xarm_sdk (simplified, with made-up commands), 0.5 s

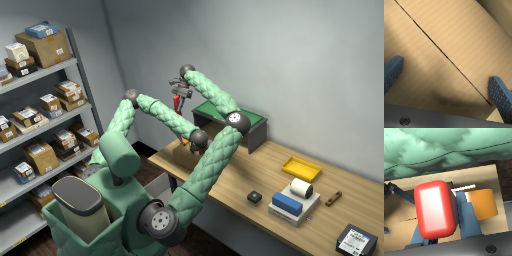R 651 213 337, -55 2 -83, 0 100 3, 22. L 638 39 120, 47 35 -81, 59 -80 0, 110. Base. Camera -503 -1059 1305, 59 60 -54, 65 -75 -12
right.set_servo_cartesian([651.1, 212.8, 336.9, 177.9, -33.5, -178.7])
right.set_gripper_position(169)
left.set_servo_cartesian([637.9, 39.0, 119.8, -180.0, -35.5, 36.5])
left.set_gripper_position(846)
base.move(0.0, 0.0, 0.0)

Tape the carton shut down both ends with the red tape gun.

right.set_servo_cartesian([651.2, 190.0, 335.8, 176.6, -33.1, -178.0])
right.set_gripper_position(0)
left.set_servo_cartesian([637.6, 40.2, 115.4, -180.0, -35.1, 36.4])
left.set_gripper_position(850)
